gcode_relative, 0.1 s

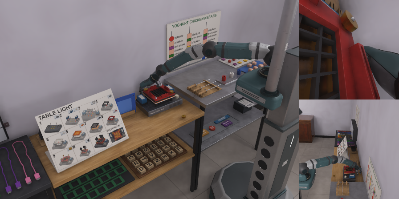R 698 419 16, 13 -12 -98, 69 72 0, 22, tips 15 21 124, 15 73 125, 7 43 74. Base. Camera -704 1293 1033, 71 -46 -54, -56 -83 -3

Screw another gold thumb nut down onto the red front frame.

G91 G1 X0.0 Y0.0 Z0.0 A0.0 B0.0 C0.0 S14.5
M100 (thumb) -0.1 3.1 0.0
M100 (index) -0.5 -2.5 0.0
